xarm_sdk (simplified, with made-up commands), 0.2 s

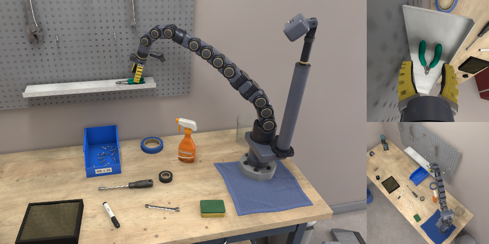R 513 -271 398, 30 -17 -94, -1 98 -18, 56. Camera 617 1021 972, -21 -82 -53, -97 23 3
arm.set_servo_cartesian([512.7, -271.4, 398.1, -169.1, 17.3, -176.4])
arm.set_gripper_position(536)

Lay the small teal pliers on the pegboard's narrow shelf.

arm.set_servo_cartesian([501.7, -242.7, 419.1, -167.5, 17.4, -175.9])
arm.set_gripper_position(520)
